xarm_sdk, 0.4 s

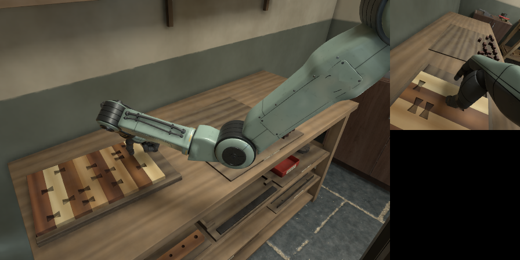R 671 153 78, 36 2 -93, -24 -96 -11, 35, tips 19 19 148, 20 93 150, 8 53 89, -13 48 79. Base. Camera 38 557 649, 56 -61 -56, -74 -67 0
arm.set_servo_cartesian([671.3, 152.5, 77.6, -173.2, -20.2, -16.3])
arm.set_gripper_position(256)
arm.move_thumb(19.2, 19.1, 148.5)
arm.move_index(19.5, 92.8, 150.1)
arm.move_middle(8.3, 52.9, 89.3)
arm.move_ring(-13.4, 48.4, 79.4)
base.move(0.0, 0.0, 0.0)

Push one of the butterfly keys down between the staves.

arm.set_servo_cartesian([642.8, 101.6, 102.6, -174.9, -19.6, -11.0])
arm.set_gripper_position(122)
arm.move_thumb(19.3, 32.0, 148.5)
arm.move_index(20.1, 78.3, 150.2)
arm.move_middle(8.3, 52.9, 89.4)
arm.move_ring(-13.3, 48.4, 79.1)
base.move(-0.2, 0.0, 0.0)
